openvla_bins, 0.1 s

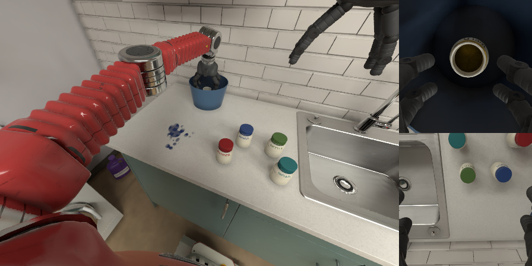R 287 -158 317, 0 71 70, -91 -29 29, 126, tips 18 -74 147, 18 74 147, -18 74 147, -18 -74 147. L 36 -243 762, -1 48 88, 97 21 -11, 66, tips 18 41 147, 18 -41 147, -18 -41 147, -18 41 147. Camera 474, 0 -71 -70

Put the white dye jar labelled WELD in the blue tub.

128 128 128 128 128 128 255 128 128 128 128 128 128 128 128 128 128 128 128 126 120 113 128 128 128 167 128 131 128 128 125 128 128 125 128 128 131 128
